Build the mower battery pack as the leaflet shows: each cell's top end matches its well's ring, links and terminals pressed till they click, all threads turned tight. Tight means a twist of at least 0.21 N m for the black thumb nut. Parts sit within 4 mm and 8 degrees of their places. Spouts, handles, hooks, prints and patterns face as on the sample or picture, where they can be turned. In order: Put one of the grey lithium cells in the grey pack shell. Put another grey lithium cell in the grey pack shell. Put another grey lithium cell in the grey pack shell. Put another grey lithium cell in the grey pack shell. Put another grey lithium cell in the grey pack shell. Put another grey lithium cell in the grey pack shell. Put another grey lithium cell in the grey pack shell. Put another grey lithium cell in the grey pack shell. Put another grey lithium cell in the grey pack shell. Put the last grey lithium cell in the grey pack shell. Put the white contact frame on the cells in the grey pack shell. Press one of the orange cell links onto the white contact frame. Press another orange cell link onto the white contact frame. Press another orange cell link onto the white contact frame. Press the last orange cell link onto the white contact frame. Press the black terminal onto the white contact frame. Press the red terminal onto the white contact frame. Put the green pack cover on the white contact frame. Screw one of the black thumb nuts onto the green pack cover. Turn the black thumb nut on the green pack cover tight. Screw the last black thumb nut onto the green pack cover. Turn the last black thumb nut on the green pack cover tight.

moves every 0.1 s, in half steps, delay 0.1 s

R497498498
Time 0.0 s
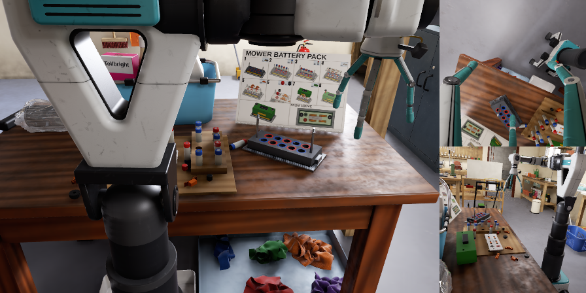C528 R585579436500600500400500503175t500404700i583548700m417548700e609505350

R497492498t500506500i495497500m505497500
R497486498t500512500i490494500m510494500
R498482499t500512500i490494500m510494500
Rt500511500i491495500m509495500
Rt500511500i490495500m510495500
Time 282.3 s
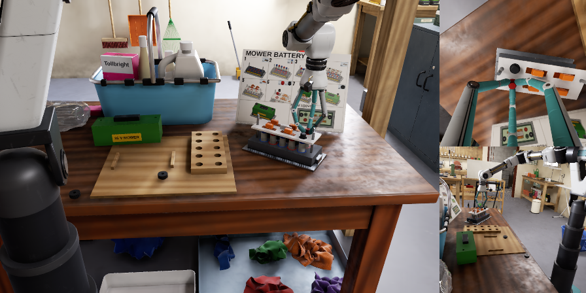C528 R571620508501600501443499582011t500488699i509506699m488506699e553503427

R498528496t500534485i458475474m544474474
R498526496t500536483i457474473m546474472
R498518496
R498510496
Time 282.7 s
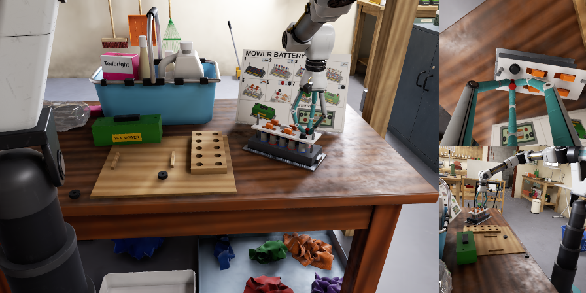C528 R571621508501600502444499583010t500488698i509506698m488506699e553504428

R498502496t500536483
R498494496
hold
hold
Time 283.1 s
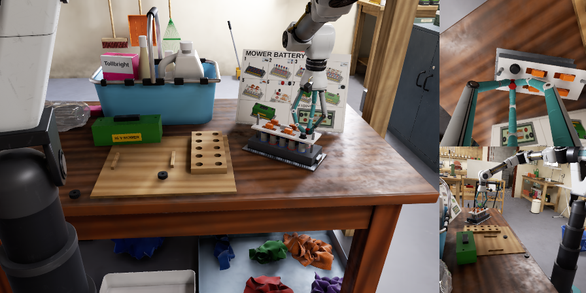C528 R571621508501600501443500582010t500489698i509506698m489506699e553503427

hold
Rt500528488i466480481m536479481
Rt500510496i488493495m513493495
Rt500499500i501500500m500500501
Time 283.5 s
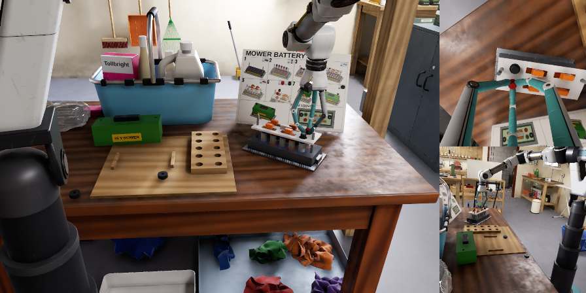C528 R571621508501600501443500582011t500488698i509506698m488507699e553503427

R498496496t500499500i501500500m499500500
Rt500498500i501500500m499501500
Rt500498500i501501500m499501499
Rt500494500i506503500m496503499
Rt500488501i512506501m490506500
Rt500488501i513507501m489506501
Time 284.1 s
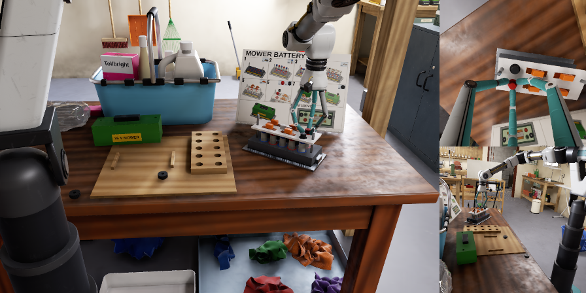C528 R571621508501600501443500582023t500481698i515509699m484510699e554503427

Ri508504500
Rt500497500i505502500
Ri502501500
R498494496t500499500
R498478496
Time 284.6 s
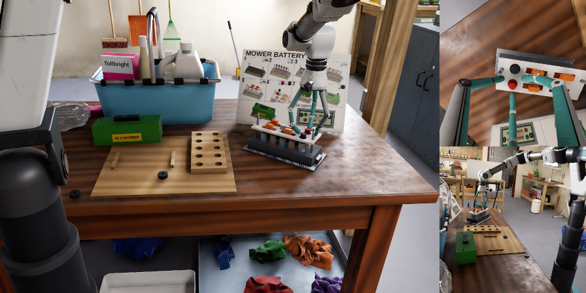C528 R571621508501600501443500582045t500471699i526515699m474515700e554503427

R498458496
R494430499
R481412500500502500500
R441418509500510500500
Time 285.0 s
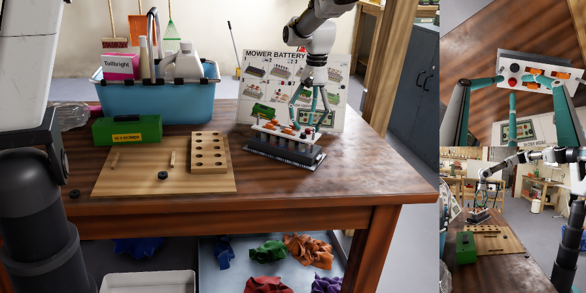C528 R571616508501600501443500582046t500471699i526515699m474515700e555501425

R396440520498520499500
R358470528498528499500
R339490533497532498500
R335502533497534498500
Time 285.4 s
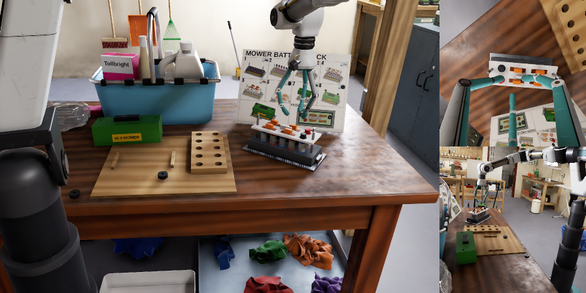C528 R558605511501600500451500587046t500471699i526515699m474515700e555499423

R332506533498536499500
R332508533498536499500e459526566
R330508532498534499500
R332508533499534497500
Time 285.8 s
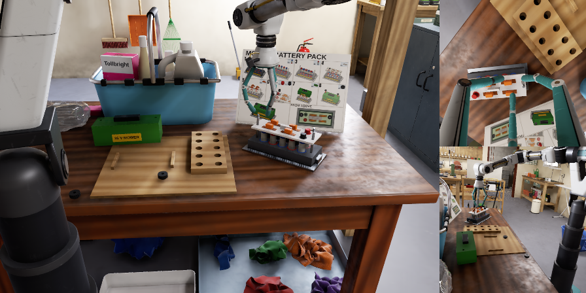C528 R532606516502600499468502595046t500471699i526515699m474515700e551503432

R332506533499534497500
R333508532499534497500
R332508533498534499500
R332508533498534499500e412532583
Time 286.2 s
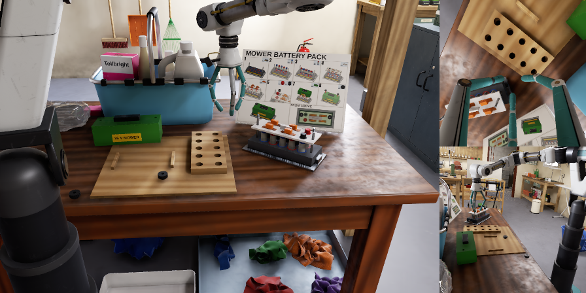C528 R505608522503600497487503599046t500471699i526515699m474515700e541508444

R332508533498534499500
R332506533498536499500
R332508533499534497500
R334508534499534497500
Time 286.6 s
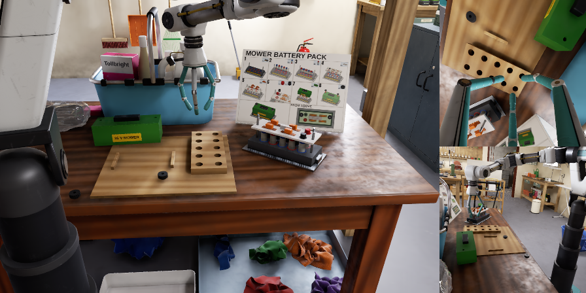C528 R478610528503600495506505600046t500471699i526515699m474515700e526513458

R332508533499534497500e368528566
R332508533498534499500e361524559
R335508533498534499500e353520553
R344508529499534497500e353520541
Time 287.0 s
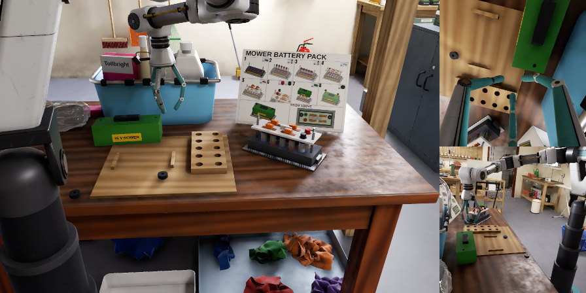C528 R451612534503600493525506597046t500471699i526515699m474515700e506518469

R359510526501532498500e361518532
R394516519501524498500
R430520512
R466518506
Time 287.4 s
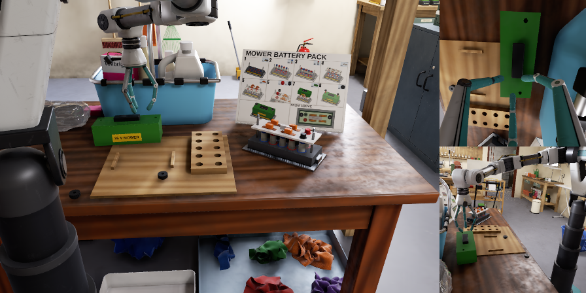C528 R428614539503600492542506591046t500471699i526515699m474515700e483521475

hold
R497502498
hold
hold
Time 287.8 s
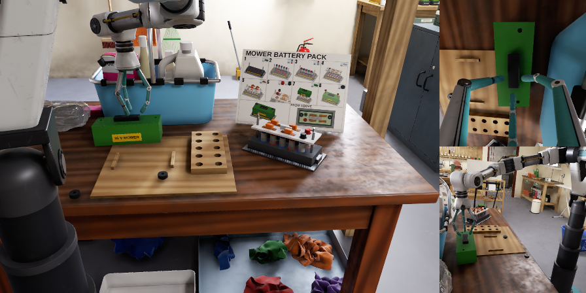C528 R424616540503600492544506590046t500471699i526515699m474515700e478522475

hold
hold
R501508498
R503520499
R502528497
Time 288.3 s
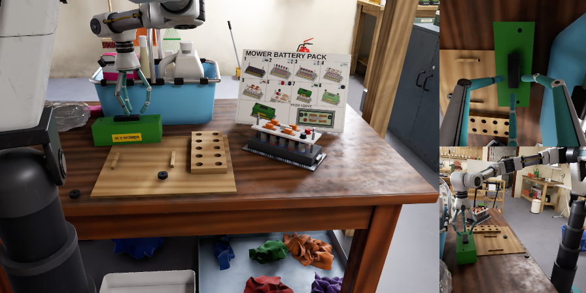C528 R424617540503600492544506590046t500471699i526515699m474515700e478522475

R500530496
R499520495
hold
hold
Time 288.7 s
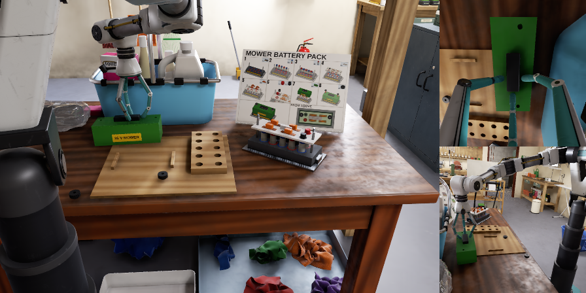C528 R424622540503600492544506590046t500471699i526515699m474515700e476525474

R499498497
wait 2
Rt500504500i496498500m505497499
hold
Rt500504500i496498500m505497500
